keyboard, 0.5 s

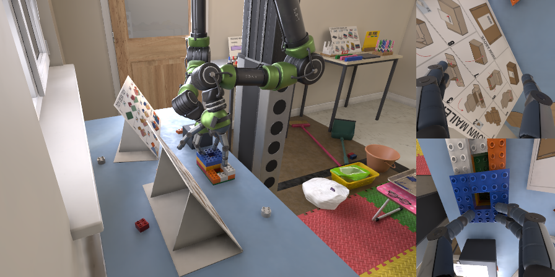R 5 578 988, 9 99 3, -90 10 -42, 35, tips 0 -28 146, 12 24 144, -12 24 145. L -12 453 748, -33 94 -13, 92 29 -25, 126, tips 0 75 145, 12 -74 147, -12 -74 147. Base. Camera 660, 0 47 88, 100 -1 0

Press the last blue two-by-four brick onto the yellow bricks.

R> a1 r32 k1 z10 thumb 0 -3 -1 index 0 6 2 middle 0 6 0 L> a1 r25 s1 k3 j8 x18 thumb 0 -13 0 index 0 13 0 middle 0 12 0
